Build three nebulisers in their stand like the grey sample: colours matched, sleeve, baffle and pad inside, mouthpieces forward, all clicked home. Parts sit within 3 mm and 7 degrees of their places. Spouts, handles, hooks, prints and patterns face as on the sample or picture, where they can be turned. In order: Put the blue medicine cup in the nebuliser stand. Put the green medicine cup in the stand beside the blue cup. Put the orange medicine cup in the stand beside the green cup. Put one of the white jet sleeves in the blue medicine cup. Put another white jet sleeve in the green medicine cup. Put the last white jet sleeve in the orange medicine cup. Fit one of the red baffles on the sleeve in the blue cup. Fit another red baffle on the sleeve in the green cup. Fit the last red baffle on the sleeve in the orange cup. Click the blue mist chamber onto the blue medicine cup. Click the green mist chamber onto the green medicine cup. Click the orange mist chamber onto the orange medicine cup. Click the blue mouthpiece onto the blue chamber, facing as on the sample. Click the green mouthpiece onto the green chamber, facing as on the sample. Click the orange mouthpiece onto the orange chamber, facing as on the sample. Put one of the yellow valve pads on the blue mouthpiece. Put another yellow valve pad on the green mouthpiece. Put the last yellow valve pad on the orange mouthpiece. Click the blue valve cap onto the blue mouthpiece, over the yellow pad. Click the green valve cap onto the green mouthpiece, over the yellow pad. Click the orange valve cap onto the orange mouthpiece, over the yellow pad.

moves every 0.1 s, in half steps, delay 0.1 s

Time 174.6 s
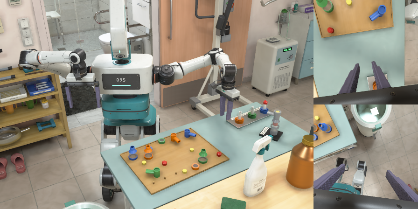C530 R410706609500600500400500504128e341652636 L586732617501600500449500586038e587676691

L415508436
L415506436
L413506437
L413506434
L413506434e479560383
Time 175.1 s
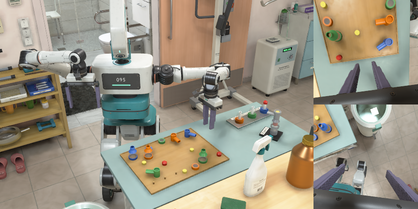C530 R410706609500600500400500504128e341652636 L562734599501600500449500586038e591690664

L413508434e468536390
L413508434e464510402
L413506434e461494411
L412506435e454484416
Re500496500 L412506435e452474424
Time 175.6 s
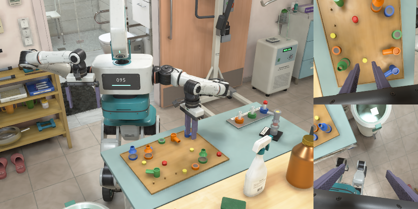C530 R410706609500600500400500504128e341652637 L538735581501600501449500586038e581698634

L413506434e450466428
Re501502502 L417506436e445462435
L423504442e448466448
L436504451e451484455
L455504467e465496470
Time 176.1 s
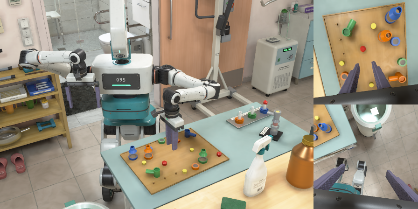C530 R410706609500600500400500504128e341652637 L514737563501600501449500586038e566689614

L473504479
hold
L496500498
hold
L500500500
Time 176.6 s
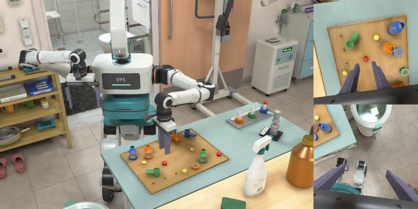C530 R410706609500600500400500504128e341651637 L507738558500600500449500586038e560688609

L500502500
L500516500
L500532500
L500554500
L500568500
L500564500
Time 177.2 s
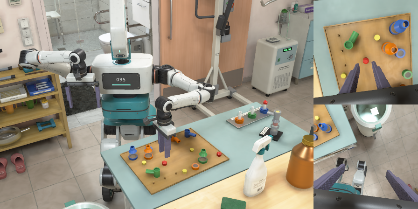C530 R410706609500600500400500504128e341651637 L507745558500600500449500586038e560691609

L502550499
L500534500
L500520500
L500508500
hold
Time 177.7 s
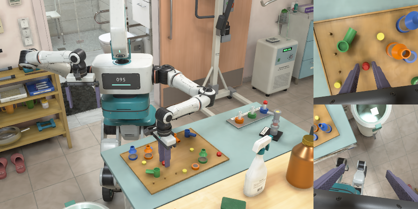C530 R410706609500600500400500504128e341651637 L507757558500600500449500586038e561696610

hold
L500500500500500500481
hold
hold
hold
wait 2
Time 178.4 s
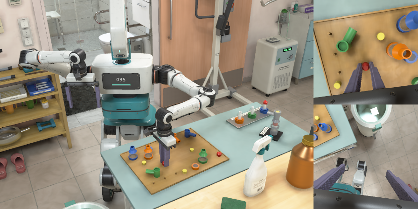C530 R410706609500600500400500504128e341651637 L507757558500600500449500586023e561696610

hold
L500500500500500500495
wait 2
L500482500
L504462502
L516442514
L534432528
L555444543
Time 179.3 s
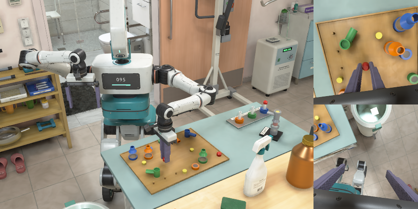C530 R410706609500600500400500504128e341651637 L509750559500600500449500586022e562693611

L573466556
L579484561
L581492565
L583494564
L582494562
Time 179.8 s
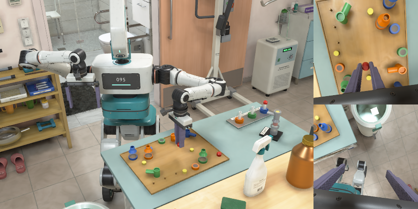C530 R410706609500600500400500504128e341651637 L528740574500600499449501586022e578691628

L580494563
L581494565
L581494565
L582492562
L582494562
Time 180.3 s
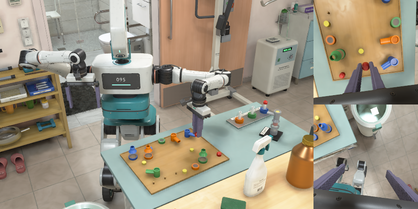C530 R410706609500600500400500504128e341651637 L551739592500600499450501586022e589691654

L580494563e508504587
L580494563e504508585
L582494562e496508580
L583492564
Re498500501 L583494564e486490575
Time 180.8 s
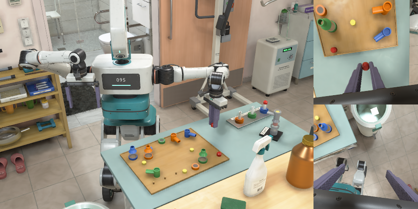C530 R410706609500600500400500504128e341652637 L574737609500600500450500586022e591692680

L582494562e481472576
L580494563e477458569
L580494563e475452561
L582492562e473448550
L582492562e476462541
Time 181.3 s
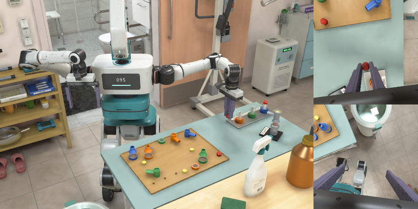C530 R410706609500600500400500504128e341652637 L597735627500600500449500586022e585684700

L582492562e483486530
L582494562e490496518
L580494563e492500514
L581494565
L580498563
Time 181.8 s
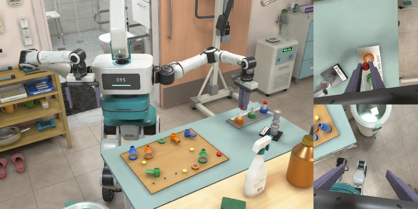C530 R410706609500600500400500504128e341652637 L620733645499600500449500586022e581679707

L569506553
L556514540
L535518525
L517518513
L505512504
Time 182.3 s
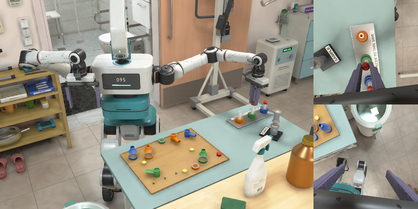C530 R410706609500600500400500504128e341652637 L637735658500600500450500586022e581679707

L500504500
hold
hold
L500506500
L500512500
L500518500
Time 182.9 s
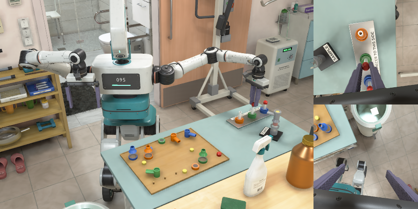C530 R410706609500600500400500504128e341652637 L638737658500600500449500586022e581680707

L500520500
L500516500
L500510500
hold
hold
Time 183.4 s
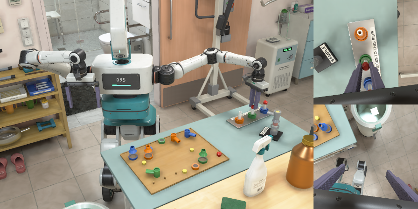C530 R410706609500600500400500504128e341652637 L638742659500600500449500586022e581681708

hold
L499500498500500500511
hold
hold
hold
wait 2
